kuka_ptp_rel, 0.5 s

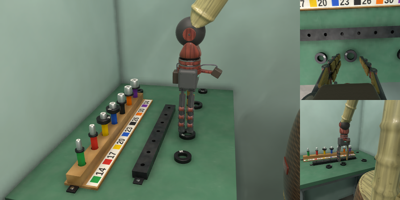R joints -2 9 32 106 0 33 2, 511 17 858, 1 0 -100, 0 -100 0, 68. Torso joints 166. Camera 419 789 1268, 24 -88 -40, -97 -25 -3

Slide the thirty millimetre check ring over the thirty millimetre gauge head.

PTP_REL {A1 0.55, A2 1.54, A3 1.22, A4 -0.35, A5 0.88, A6 -2.51, A7 -0.78}
GRIP(46.7)
